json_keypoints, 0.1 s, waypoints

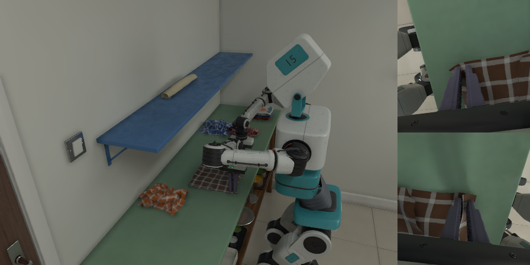R 363 -191 14, 0 0 -100, -100 0 0, 11. L 339 63 14, -1 0 -100, 100 0 -1, 9. Base. Camera -15 1346 999, 34 -83 -44, -93 -36 -4
{"right": {"points": [363.6, -190.9, 133.6, 378.9, -190.6, 13.6, 347.4, -190.6, 13.7]}, "left": {"points": [339.6, 63.2, 133.7, 353.2, 63.2, 13.6, 324.4, 63.2, 13.8]}, "base": [0.0, 0.0, 0.000]}

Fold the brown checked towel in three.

{"right": {"points": [369.8, -191.0, 130.6, 380.4, -190.7, 10.6, 358.4, -190.8, 10.7]}, "left": {"points": [340.4, 64.0, 130.7, 353.9, 64.4, 10.8, 328.6, 64.3, 10.6]}, "base": [0.0, -0.1, 0.000]}
